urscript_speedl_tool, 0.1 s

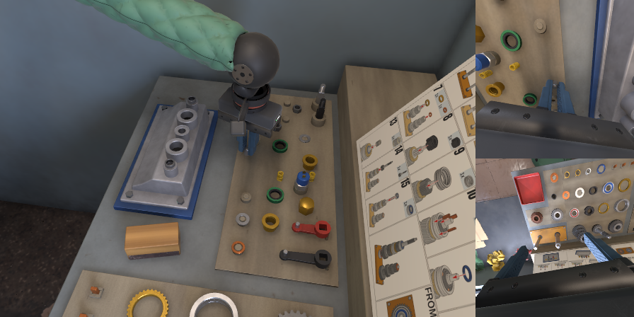R -89 201 -212, 0 100 0, 6 0 100, 110. L 32 559 514, 0 100 1, -88 0 47, 11. Base. Camera 601, 2 76 65, 100 -2 0

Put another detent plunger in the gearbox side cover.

speedl(in_tool([0.008, 0.003, -0.004, 0.00, 0.00, 0.00]), a=5) # right
rq_move(0) # right
speedl(in_tool([-0.037, 0.172, -0.136, 0.00, 0.00, 0.00]), a=5) # left
rq_move(236) # left
set_base([0.000, 0.000, 0.00])
